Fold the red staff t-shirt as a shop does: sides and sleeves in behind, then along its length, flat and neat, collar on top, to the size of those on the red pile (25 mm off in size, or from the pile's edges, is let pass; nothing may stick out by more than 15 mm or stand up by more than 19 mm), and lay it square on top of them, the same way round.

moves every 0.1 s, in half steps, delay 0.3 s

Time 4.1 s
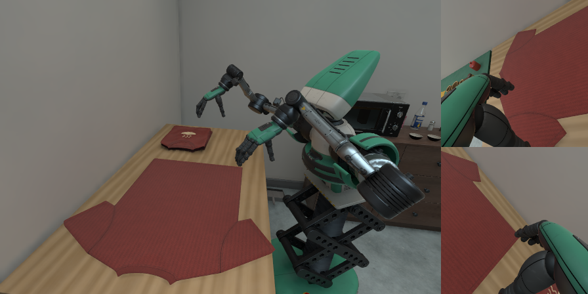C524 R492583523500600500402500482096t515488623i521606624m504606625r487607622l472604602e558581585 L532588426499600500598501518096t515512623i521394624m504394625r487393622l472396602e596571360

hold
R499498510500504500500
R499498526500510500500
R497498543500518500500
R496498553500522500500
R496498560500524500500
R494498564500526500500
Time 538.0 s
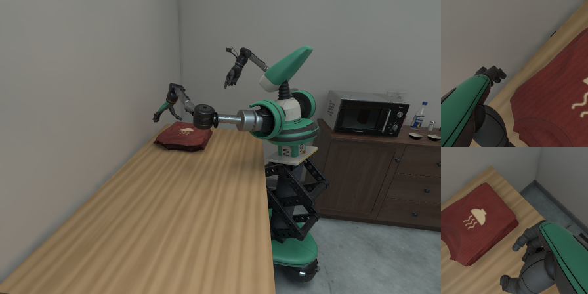C524 R513566628474573436466554576027t515518624i515576625m506543574r490540566l479539559e601558673 L426619593519598497592481467096t515536606i521371607m504370608r488369604l470377586e484582514

L489530512504488498500
L495516506
hold
hold
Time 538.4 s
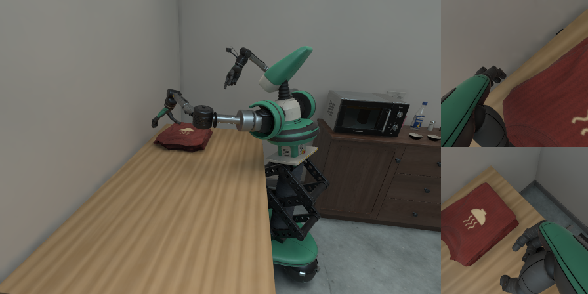C524 R513566628474573436466554576027t515518624i515576625m506543574r490540566l479539559e601558673 L423628596522598502595479476096t515536606i521371607m504370608r488369604l470377586e483584518

L498494499503502497500
L494490498507502492500
L491484498508502491500
L490482496509504489500
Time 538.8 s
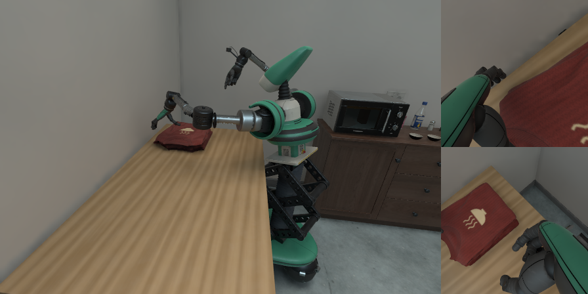C524 R513566628474573436466554576027t515518624i515576625m506543574r490540566l479539559e601558673 L422630597522597504595479478096t515536606i521371607m504370608r488369604l470377586e483585519

L489480498511504488500
L487480497510504485500
L487478497510504485500
L487478497511506488500
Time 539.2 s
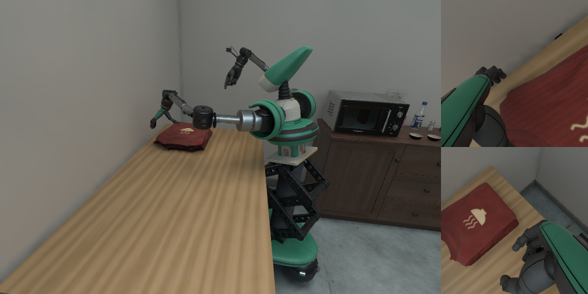C524 R513566628474573436466554576027t515518624i515576625m506543574r490540566l479539559e601558673 L420627596529595509593474475096t515536606i521371607m504370608r488369604l470377586e482585520

L487480497511504488500
L490480496511504488500
L491482498509504489500
L493486499507502492500
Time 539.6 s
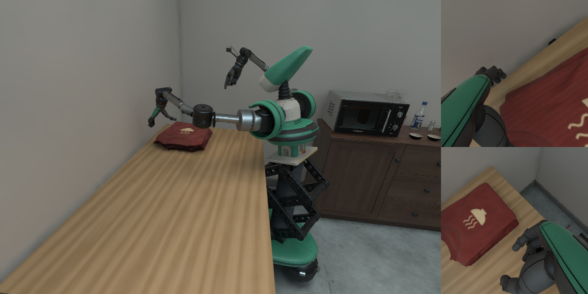C524 R513566628474573436466554576027t515518624i515576625m506543574r490540566l479539559e601558673 L418623596539591514589467469096t515536606i521371607m504370608r488369604l470377586e482584523

L497492500
L500496500501500498500
hold
hold
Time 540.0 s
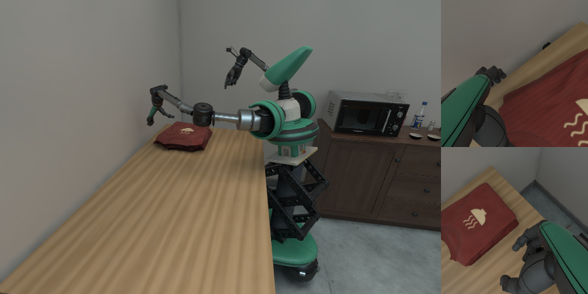C524 R513566628474573436466554576027t515518624i515576625m506543574r490540566l479539559e601558673 L416620596545587519586462466096t515536606i521371607m504370608r488369604l470377586e482584527

hold
Lt500498503i499503504m500507503r500502501
Lt503492509i497510510m500539507r499520508l500505506
Lt500483514i495520515m501572490r500567503l503540520
Lt500481513i495519513m502575467r501582477l507574505
Lt501484509i497515508m502549460r503566454l509576471
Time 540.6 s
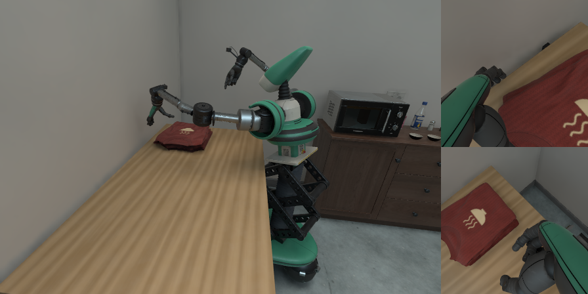C524 R513566628474573436466554576027t515518624i515576625m506543574r490540566l479539559e601558673 L416619596546587519586462466096t515536606i521371607m504371609r488369605l470377586e482583527

Lt500490504m501519473l506545456
Lr501507479l502513467
Lm500501497l500501488
Li500501500r500500498
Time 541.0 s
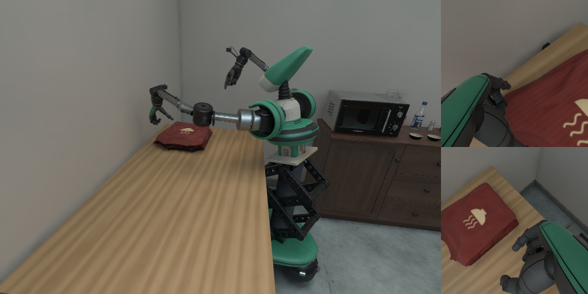C524 R513566628474573436466554576027t515518624i515576625m506543574r490540566l479539559e601558673 L417619596546587519586462466081t516517621i515391622m505452585r489453588l476449594e482583527

L500498494502504504500l501500498
L501496490502506510500t499499500i500501500
L500494484502508513500
L502494483502510513500t500497501i500503501
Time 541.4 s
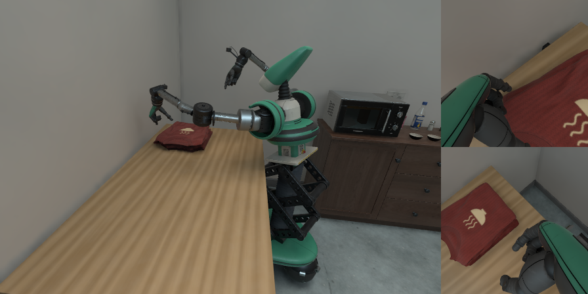C524 R513566628474573436466554576027t515518624i515576625m506543574r490540566l479539559e601558673 L416619596546587519586462466072t516512623i515394624m506457574r490460567l478461561e482583527

L500494482502512513500t500499501i500501501
L501496480502512515500t500498501i500503501
L501496480501512517500t500499500i500501500
L501496480503512518500t500498501i500502501
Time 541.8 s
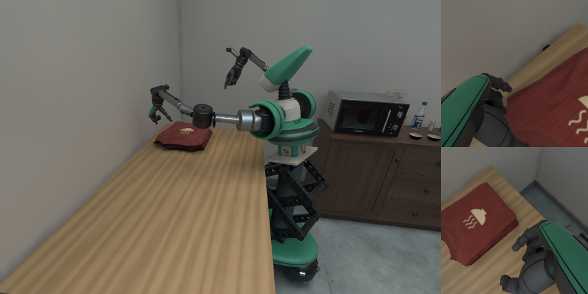C524 R513566628474573436465554576027t515518624i515576625m506543574r490540566l479539559e601558673 L416619593540590518587469460070t515511623i515396624m506457574r490459566l479461560e482584522

L501496480503514518500
L503498479504516520500t500499501i500501501
L500498479504516520500
L500498479504516520500t500498500i500502500
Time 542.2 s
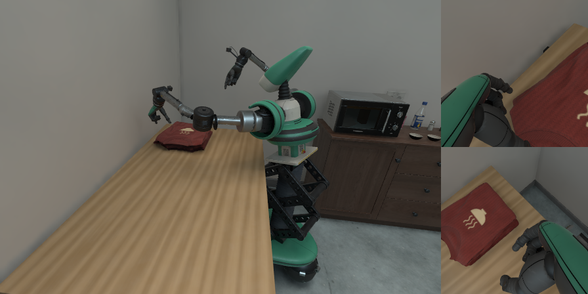C524 R513566628474573436466554576027t515518624i515576625m506543574r490540566l479539559e601558673 L416618589530594516586480453066t515509624i515398625m506457574r490459566l479461560e483585514

L500498479506514521500t500495501i500503501r500500499
L503498479507514519500t500499500i500499500r500501500
L503498479508516521500t500499500
L501500480508516521500t500495501i500502501m500500498r500500499l500499499
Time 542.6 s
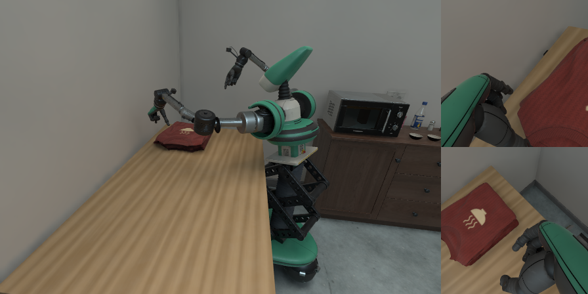C524 R513566628474573436466554576027t515518624i515576625m506543574r490540566l479539559e601558673 L416618585518597515582493443064t515507624i515401626m506457574r490459566l479461560e486587506

L499502480510516519500t500496500i500501500m500499500r500499500l500499500
L499504480513516519500i500504499
L499508480514514517500i500501499m500500501r500500501l500500501
L499512480514514517500t500498499i500502499
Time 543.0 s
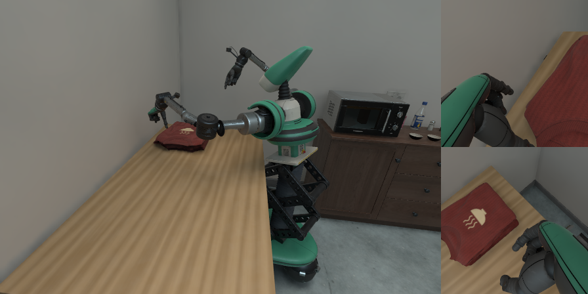C524 R513566628474573436465554576027t515518624i515576625m506543574r490540566l479539559e601558673 L415618581505598518575508434060t515504625i515401626m506457574r490460566l479461559e489588497

L496516483517514517500t500497500i500504500
L496518483517514517500t500497500i500505500
L495520485515514516500t500495500i500505500
L495520485515514516500i500505500
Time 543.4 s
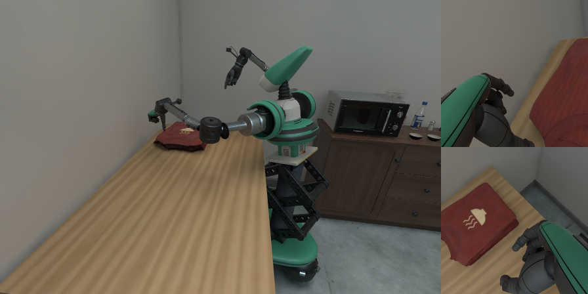C524 R513566628474573436466554576027t515518624i515576625m506543574r490540566l479539559e601558673 L415619577495596526565523428055t515501625i515405625m506456574r490460566l478461560e493589490

L496522486517512514500i500505500
L496522486515512513500t500496500i500505500
L494522489514512515500t500496500i500505500
L494520489512512513500i500505500
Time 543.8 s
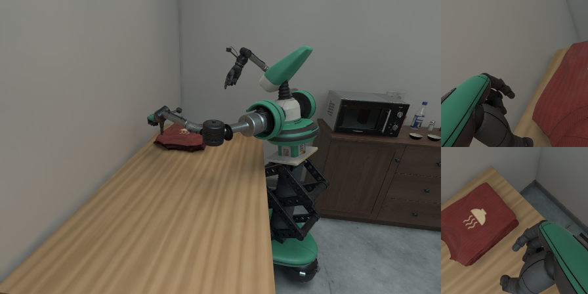C524 R513566628474573436466554576027t515518624i515576625m506543574r490540566l479539559e601558673 L413623574487592537554538425047t515495625i515411625m506456574r490460566l478461560e497590485

L495520490512510511500t500496500
L495518493512508511500i500503500
L495518493509508511500t500496500
L497514495508508509500t500496500
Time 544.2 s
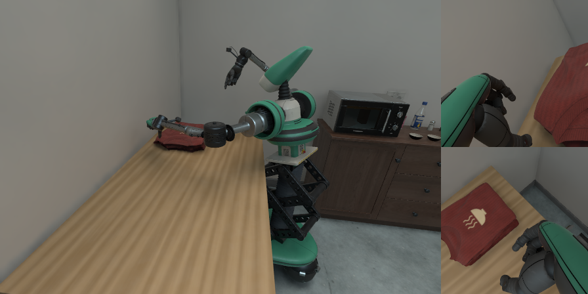C524 R513566628474573436466554576027t515518624i515576625m506543574r490540566l479539559e601558673 L412627572481586547544550425039t516491625i515418625m506456574r490460566l478461560e498591484

L498508496506504505500t500498500i500504500r500500499l501500499
Lt500494499i500508499m500500498r500500497l501500498
Lt500499500i500501500m500500501r500500499l501500500
Li500497500m500500501r500500501
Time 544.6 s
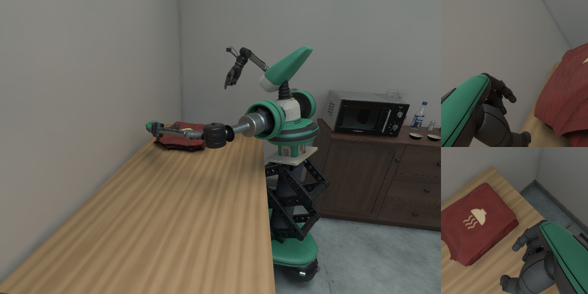C524 R513566628474573436466554576027t515518624i515576625m506543574r490540566l479539559e601558673 L411631571479582553536557426034t515487625i515420625m506456574r490460566l478461560e498593484

Li500496500m500500501l500500501
L500502503503502503500
L499506502505502504500t500499500
L499512502507502504500
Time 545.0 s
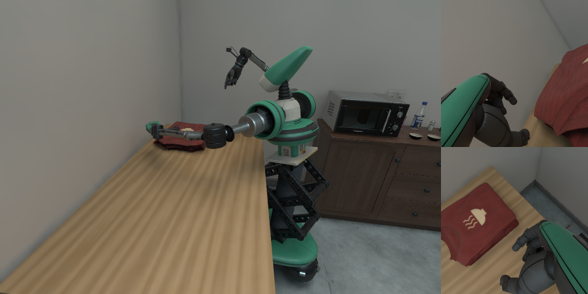C524 R513566628474573436466554576027t515518624i515576625m506543574r490540566l479539559e601558673 L411631571478581555535559427030t515485624i515423625m506457574r490460565l479461559e498593484

L497510500509500505500t500498500i500501500
L497514497510500506500t500496499i500503500
L497514497513502506500t500499500i500501500
L496514499513502506500t500498500i500501500
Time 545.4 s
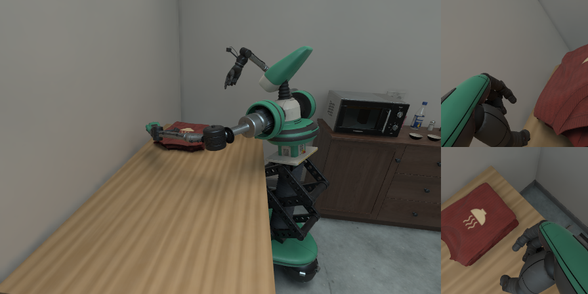C524 R513566628474573436466554576027t515518624i515576625m506543574r490540566l479539559e601558673 L411632571477579557533562428031t515485625i515422625m506456574r490460566l479461560e498596484

L494514500513502506500t500494500i500505500m500500498r500500498l500500499
L494514500513502506500t500498500i500503500m501500500r500501500l500501500
L496516499513502506500t500496500i500504500m500500499r500500499l500500499
L496516499513500506500t499501500i499500500m500500501r500500501l500500501
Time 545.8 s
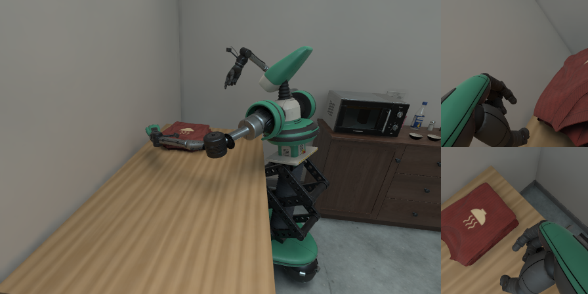C524 R513566628474573436466554576027t515518624i515576625m506543574r490540566l479539559e601558673 L410635571475573563529568433028t515483624i515423625m506456574r490460566l479461560e499605485

L497516500512502508500t500498500i500502500l501500500e508548521
L497516500512502508500t499500500i499500500l500500501e507546522
L497514500510502506500t500498500i500502500e507540522
L497512500510500504500t500499500i500500501e504532520
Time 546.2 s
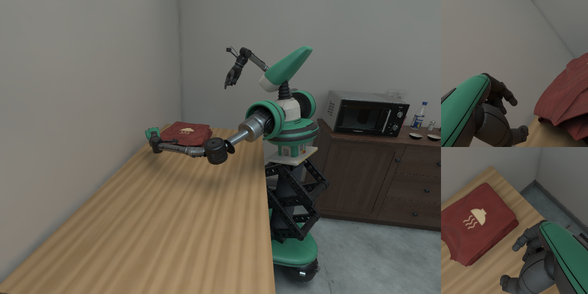C524 R513566628474573436466554576027t515518624i515576625m506543574r490540566l479539559e601558673 L409638571472566570525575439022t515479624i515427625m506456573r490460565l478461559e500613488

L499508502507500504500t500497500i500502500e503526518
L499504502506500502500t500500501i500501500
Lt500501500
L500500500500500500500t500501500
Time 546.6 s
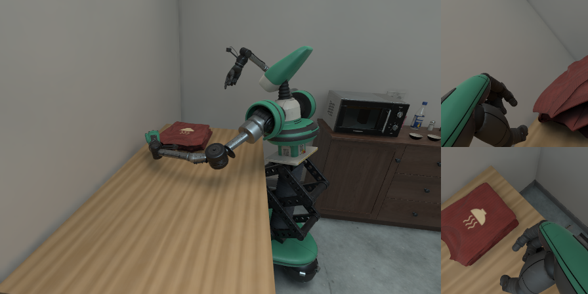C524 R513566628474573436466554576027t515518624i515576625m506543574r490540566l479539559e601558673 L408641572471559575521580445020t515478624i515428625m506457574r490460566l478461560e501622492

hold
hold
hold
hold
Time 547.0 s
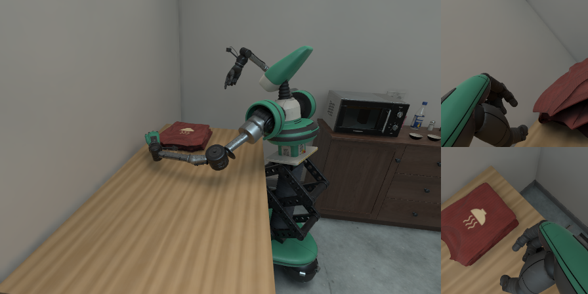C524 R513566628474573436466554576027t515518624i515576625m506543574r490540566l479539559e601558673 L408642572470557576520582446020t515478625i515429625m506457574r490460566l478461560e502624494

L500498497
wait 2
L500500500
hold
L500500503
L498500506500504500500
L496500510498506499500
L496500510498506499500e490506521
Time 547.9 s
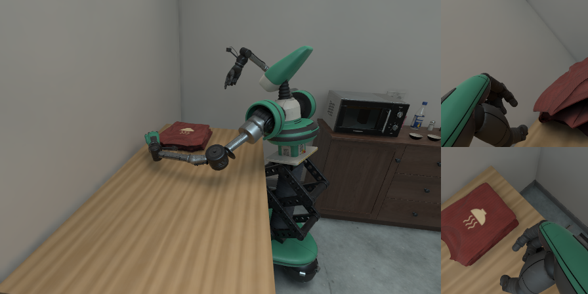C524 R513566628474573436466554576027t515518624i515576625m506543574r490540566l479539559e601558673 L408642571470557576521582446020t515478624i515429625m506457574r490460566l478461560e502624494

L496502510497504500500e493508520
L496502510499504502500e490508521
L495500512500506500500
L497502513498506499500
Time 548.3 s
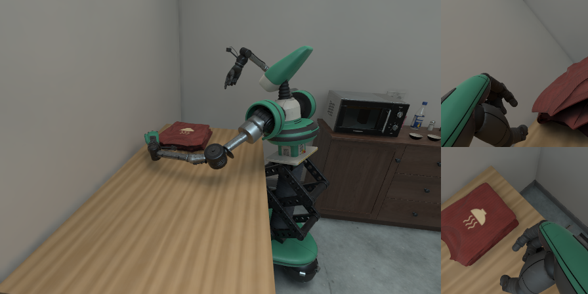C524 R513566628474573436466554576027t515518624i515576625m506543574r490540566l479539559e601558673 L407642573473558577519581445020t515478624i515429625m506457574r490460566l478461560e500624497

L497500513498506499500
L498500511497504500500
L496500510497504500500
L496498510500506500500
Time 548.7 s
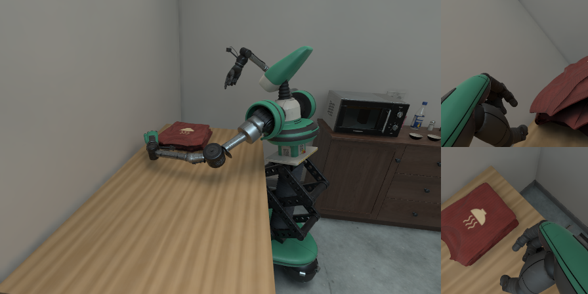C524 R513566628474573436466554576027t515518624i515576625m506543574r490540566l479539559e601558673 L406643576476559577517581444020t515478624i515429625m506457574r490460566l478461560e498625501

L498500511500506500500e490504526
L498500511498506499500e495502524
L498500511497504500500
L498498511499504502500
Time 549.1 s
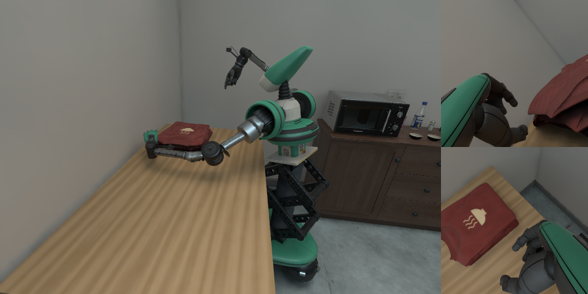C524 R513566628474573436466554576027t515518624i515576625m506543574r490540566l479539559e601558673 L406643578479560577516580442020t515478624i515429625m506457574r490460566l478461560e496624505

L499500513500504500500
L497500513498504499500
L498500511498506499500
L498500511499506502500
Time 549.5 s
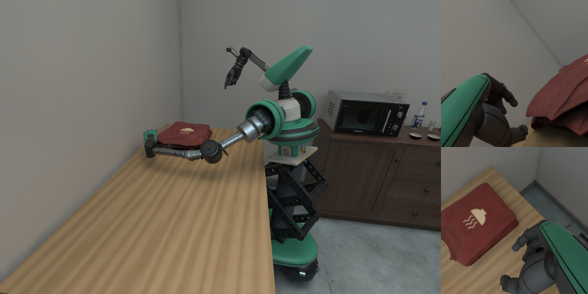C524 R513566628474573436466554576027t515518624i515576625m506543574r490540566l479539559e601558673 L406644580482560578514580441020t515478624i515429625m506457574r490460566l478461560e494624509

L498498511499504502500
L498498511500504500500
L499498513498504499500
L499500510498504499500
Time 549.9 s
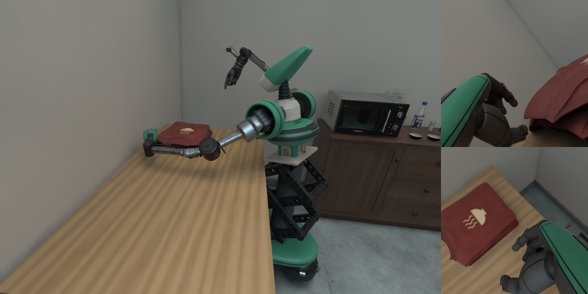C524 R513566628474573436466554576027t515518624i515576625m506543574r490540566l479539559e601558673 L405644583485561578512579440020t515478624i515429625m506457574r490460566l478461560e492622514

hold
hold
hold
hold
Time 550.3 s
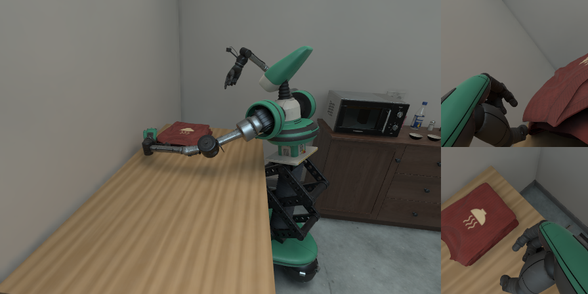C524 R513566628474573436466554576027t515518624i515576625m506543574r490540566l479539559e601558673 L405644585487562578510579439020t515478624i515429625m506457574r490460566l478461560e490621518

L500502503499500502500
L499506507
L498506511
L499502513
L499498513
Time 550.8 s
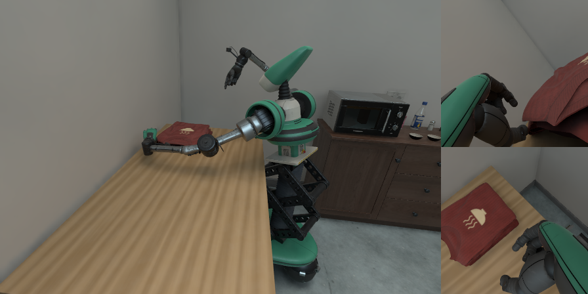C524 R513566628474573436466554576027t515518624i515576625m506543574r490540566l479539559e601558673 L405644586487562578510579439020t515478624i515429625m506457574r490460566l478461560e490620518

L501498511
L499500510
L501500511
L499500513
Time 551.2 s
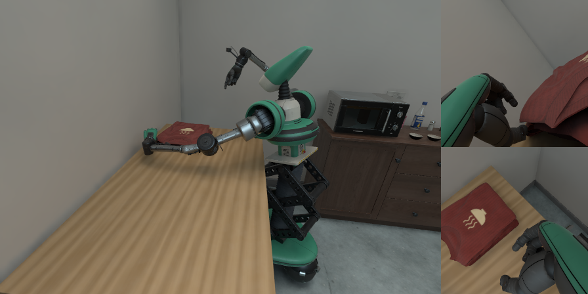C524 R513566628474573436466554576027t515518624i515576625m506543574r490540566l479539559e601558673 L405645588487562577510579439020t515478624i515429625m506457574r490460566l478461560e489620520

L499498510
hold
hold
hold
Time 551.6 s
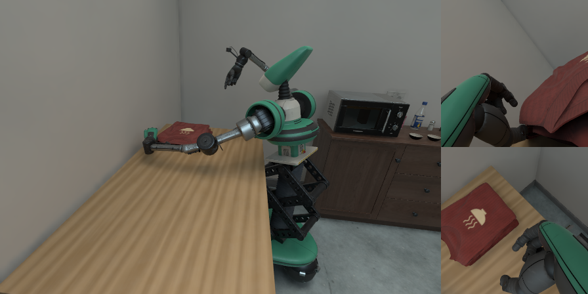C524 R513566628474573436466554576027t515518624i515576625m506543574r490540566l479539559e601558673 L404645591487562578510579439020t515478624i515429625m506457574r490460566l478461560e489620522

hold
L501500498
L500504497502500501500
L500506497
L498506499
hold
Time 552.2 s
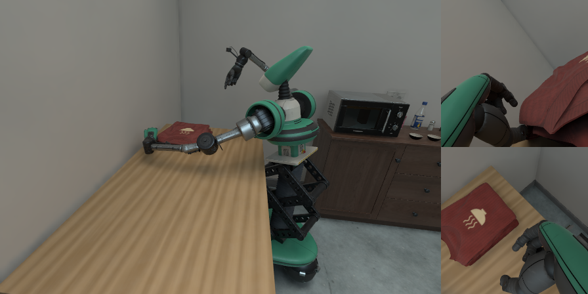C524 R513566628474573436466554576027t515518624i515576625m506543574r490540566l479539559e601558673 L404645591487562577510579439020t515478624i515429625m506457574r490460566l478461560e489620522

L500502500
hold
hold
hold
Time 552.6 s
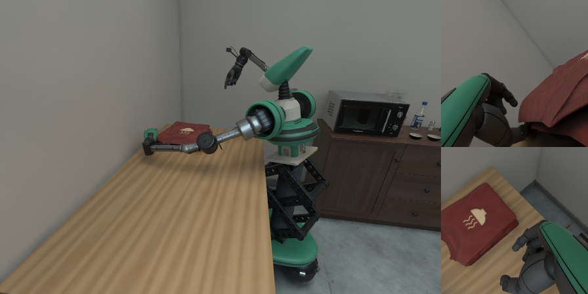C524 R513566628474573436466554576027t515518624i515576625m506543574r490540566l479539559e601558673 L404646590487561578509579439020t515478624i515429625m506457574r490460566l478461560e489620524

L500500500
L502502501
L500504503
L499504507
L499500510
L499498510498500499500
